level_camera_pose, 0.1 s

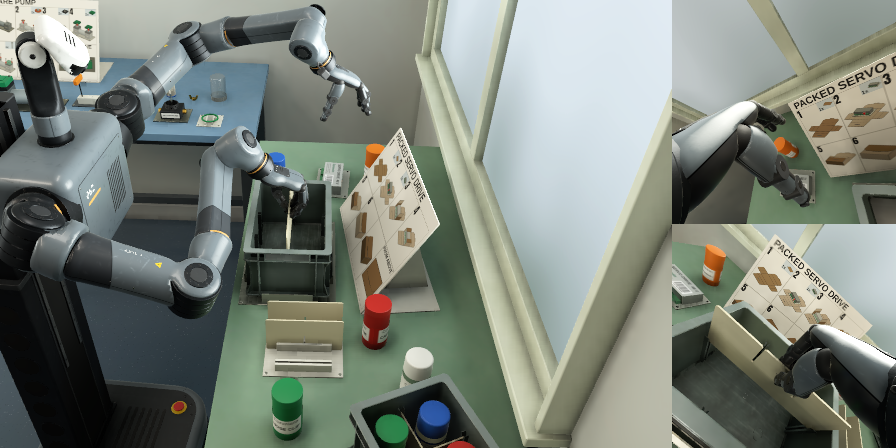R -73 869 1190, 5 100 3, 99 -6 16, 0, tips 17 39 123, 24 53 125, 6 52 123, -13 49 121. L 56 720 1401, 0 100 1, -90 0 -43, 96, tips 17 13 122, 29 -106 123, 6 -107 125, -18 -107 121. Base. Camera 1894, 3 61 79, 100 -4 0
R482717547505600503599494516000t500500500i500500500m500500500r500500500 L514680600500600501410500457096t500500500i500500500m500500500r500500500 B500500500

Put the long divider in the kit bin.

Rt506533483i498476488m500494497r500496498
